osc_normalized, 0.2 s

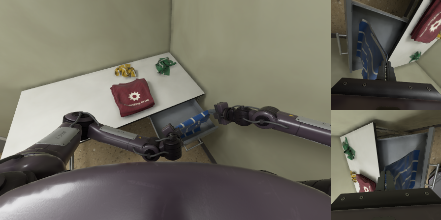R 477 -277 994, 58 28 -76, -69 -33 -65, 2. L 363 -44 994, 67 -8 -74, 63 59 51, 2. Base. Head 0 57. Camera 125 -2 1566, 54 0 -84, 0 -100 0

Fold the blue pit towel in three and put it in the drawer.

[0.037, 0.017, -0.048, 0.002, 0.006, 0.003, 0.92, 0.039, 0.011, -0.046, 0.028, 0.011, -0.003, 1.00, 0.000, 0.000, 0.000, 0.000, 0.000]
